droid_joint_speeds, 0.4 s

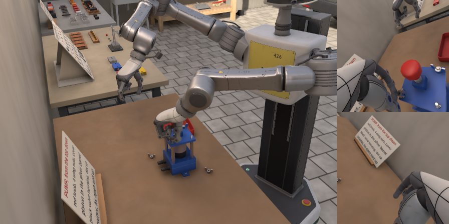R joints 114 78 -110 99 -90 51 -134, 648 -291 171, 0 0 -100, 100 0 0, 41, tips 13 11 130, 16 90 132, 7 47 80, -11 44 71. L joints 101 47 -87 85 116 -48 -13, 729 35 152, 1 0 -100, -40 92 -1, 0, tips 19 -46 122, 23 -59 123, 7 -48 68, -11 -46 60. Torso joints 615. Camera 1304 718 785, -55 -66 -51, -75 66 -5

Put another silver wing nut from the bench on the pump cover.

[0.00, 0.00, 0.00, 0.00, 0.00, 0.00, 0.00, 0.61, 0.000, 0.000, 0.000, 0.000, 0.000, 0.000, 0.000, 0.000, 0.000, 0.000, 0.000, 0.000, -0.01, -0.01, 0.00, 0.00, -0.01, 0.01, 0.00, 1.00, 0.003, 0.000, 0.000, 0.001, -0.001, 0.000, 0.000, 0.000, 0.000, 0.000, 0.000, 0.000, 0.000]
